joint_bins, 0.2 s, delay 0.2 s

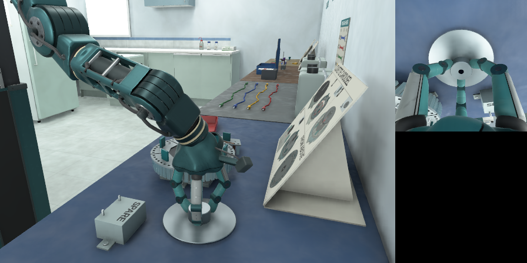R joints 7 33 44 40 -60 104, 579 0 24, 0 0 -100, -60 -80 0, 36, tips 0 -27 152, 24 14 153, -21 12 152. Torso joints 835. Camera 797 -429 350, -43 84 -33, 89 46 0

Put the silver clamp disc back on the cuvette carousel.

127 121 164 121 102 144 37 128 131 126 124 126 124 132 126 124 128
